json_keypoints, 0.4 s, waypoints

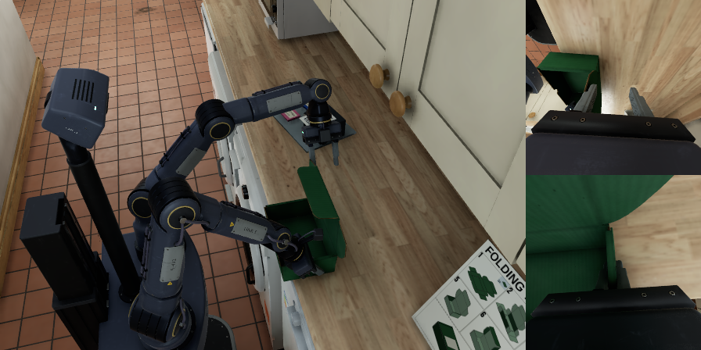R 504 -111 25, 55 0 -83, -1 -100 0, 9. L 602 157 170, 1 -45 -89, 100 -3 2, 58. Base. Camera 233 -860 1164, 12 71 -69, 98 -21 -5
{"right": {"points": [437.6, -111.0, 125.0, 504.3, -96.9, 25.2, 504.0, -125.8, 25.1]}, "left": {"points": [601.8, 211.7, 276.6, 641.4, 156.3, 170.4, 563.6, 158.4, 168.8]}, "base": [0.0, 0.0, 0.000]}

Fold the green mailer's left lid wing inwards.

{"right": {"points": [438.0, -110.8, 120.6, 504.5, -101.4, 20.5, 504.0, -122.9, 20.5]}, "left": {"points": [533.4, 203.1, 275.4, 573.0, 147.6, 169.2, 495.1, 149.9, 167.6]}, "base": [0.2, -0.1, 0.001]}
